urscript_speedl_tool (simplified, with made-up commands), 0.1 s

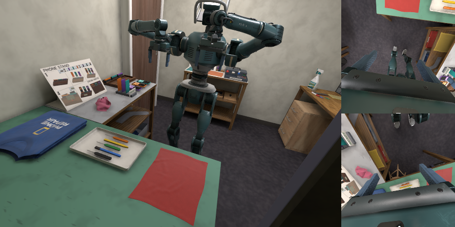R -51 239 1046, 0 100 0, 90 0 -44, 110. L 207 178 826, 0 100 0, -90 0 44, 110. Base. Camera 1417, 5 49 87, 99 -11 0

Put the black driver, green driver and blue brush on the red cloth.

right: speedl(in_tool([0.000, 0.000, 0.000, 0.00, 0.00, 0.00]), a=5)
right: rq_move(0)
left: speedl(in_tool([0.000, 0.000, 0.000, 0.00, 0.00, 0.00]), a=5)
left: rq_move(0)
set_base([0.032, 0.000, 0.01])
